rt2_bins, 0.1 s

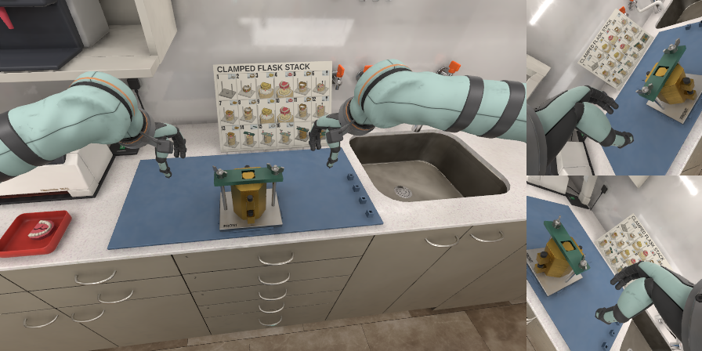R 475 -228 247, 0 0 -100, 99 17 0, 47, tips 13 9 104, 18 69 105, 3 69 105. L 514 82 242, 1 -1 -100, -93 37 -1, 48, tips 13 -9 105, 18 -69 105, 4 -70 105. Camera 97 -16 580, 70 -15 -69, -20 -98 1

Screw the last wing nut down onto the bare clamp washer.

0 128 128 128 128 128 128 105 128 128 128 128 128 128 128 128 128 127 128 129 128 128 128 105 128 128 128 128 128 128 128 128 128
